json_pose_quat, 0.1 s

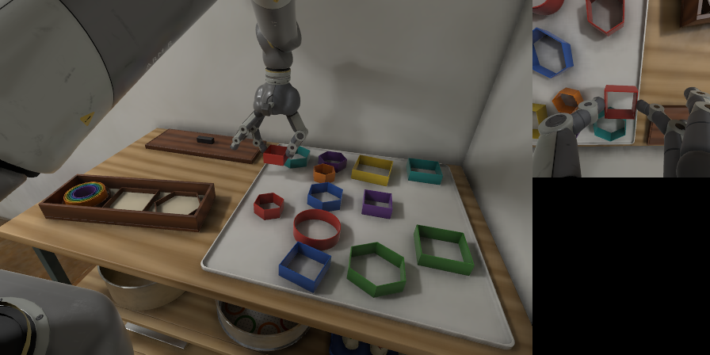R 721 -122 97, 1 2 -100, 11 99 2, 52, tips 0 -40 176, 30 108 169, 0 35 178, -30 112 167. Base. Camera 15 -272 458, 82 21 -53, 24 -97 -2
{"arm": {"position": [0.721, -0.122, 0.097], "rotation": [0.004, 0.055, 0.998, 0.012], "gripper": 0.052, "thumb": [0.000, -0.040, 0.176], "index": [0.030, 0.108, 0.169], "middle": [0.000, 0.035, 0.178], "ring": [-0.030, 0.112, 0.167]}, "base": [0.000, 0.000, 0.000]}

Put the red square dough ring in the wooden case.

{"arm": {"position": [0.698, -0.086, 0.110], "rotation": [0.000, 0.129, 0.992, 0.012], "gripper": 0.037, "thumb": [0.000, -0.035, 0.175], "index": [0.030, 0.103, 0.172], "middle": [0.000, 0.028, 0.176], "ring": [-0.030, 0.113, 0.167]}}
